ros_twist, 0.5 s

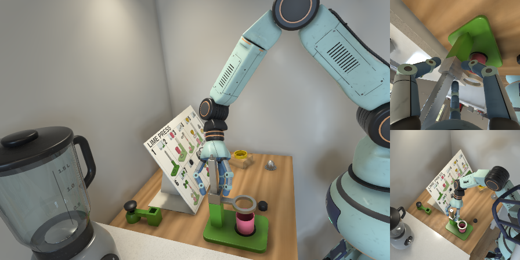R 419 149 972, -13 56 -82, -92 -39 -12, 52, tips 0 -39 146, 19 11 147, -35 20 147. Base. Camera 245 676 1402, 36 -85 -38, -93 -34 -11

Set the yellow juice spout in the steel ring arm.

twist: {linear: {x: -0.007, y: -0.166, z: 0.072}, angular: {x: -0.08, y: -0.51, z: 0.47}}
gripper: {position: 0.080}
thumb: {thumb_x: 0.000, thumb_y: -0.009, thumb_z: 0.000}
index: {index_x: 0.023, index_y: 0.013, index_z: -0.001}
middle: {middle_x: -0.007, middle_y: 0.004, middle_z: 0.000}
cmd_vel: {linear: {x: 0.000, y: 0.000}, angular: {z: 0.000}}
